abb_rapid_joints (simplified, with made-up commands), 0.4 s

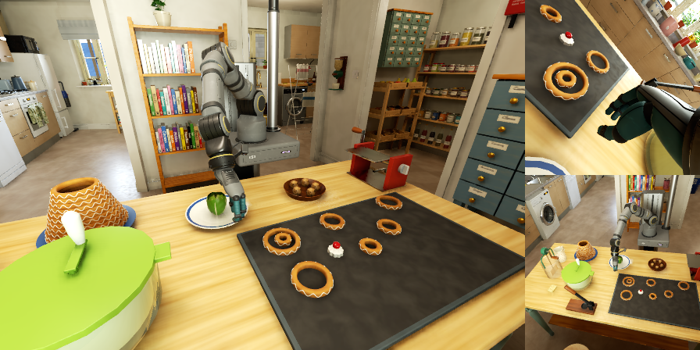R joints 54 47 31 86 -6 26 -35, 541 -228 104, -10 0 -99, 99 5 -10, 21, tips 13 23 104, 18 56 105, 3 56 105. Torso joints 581. Base. Camera 1023 -360 433, -84 36 -41, 39 92 -1
MoveAbsJ [53.8,47.3,30.7,86.1,-6.2,26.0,-34.6], v10, fine, tool0;
g_MoveTo 20.8;
Set_thumb [13.1,22.5,104.5];
Set_index [17.6,55.8,105.4];
Set_middle [3.3,56.0,105.0];
Set_torso [581.5];
Set_base [0.0,0.0,0.0];

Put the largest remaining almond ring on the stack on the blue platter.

MoveAbsJ [51.1,50.8,35.8,91.2,-8.8,22.6,-42.5], v300, fine, tool0;
Set_thumb [13.3,22.3,104.5];
Set_index [17.6,55.9,105.4];
Set_middle [3.3,55.3,105.1];
Set_base [0.0,-0.3,0.0];
